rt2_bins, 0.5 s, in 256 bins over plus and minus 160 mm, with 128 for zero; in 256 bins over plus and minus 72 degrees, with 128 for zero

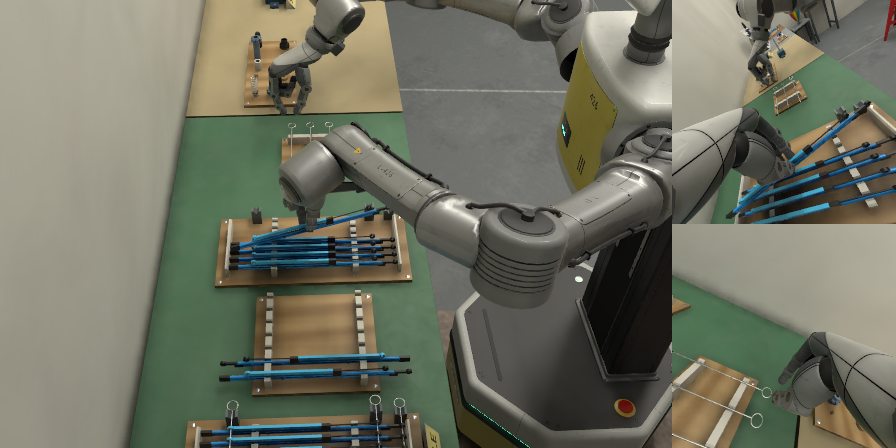R 667 -230 50, 2 21 -98, 100 -7 0, 4, tips 16 36 134, 17 65 136, 7 47 80, -11 43 72. L 632 136 74, 0 0 -100, -19 98 0, 0, tips 17 -43 135, 26 -60 136, 7 -58 135, -12 -46 60. Base. Camera 622 1062 1002, -3 -70 -71, -100 4 0

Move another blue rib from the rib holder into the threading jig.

0 128 128 128 128 128 128 246 128 128 128 128 128 128 128 128 128 128 128 128 128 116 124 128 128 110 255 128 128 128 128 128 128 128 129 128 128 128 128 128 128 128
